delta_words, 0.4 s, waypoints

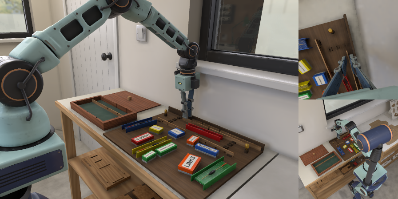R 175 381 895, 7 100 5, 76 -8 64, 14. Base. Camera 433, 0 34 94, 100 -1 0

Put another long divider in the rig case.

R right 1 down 19 away 1 tipaway 0 B500500500
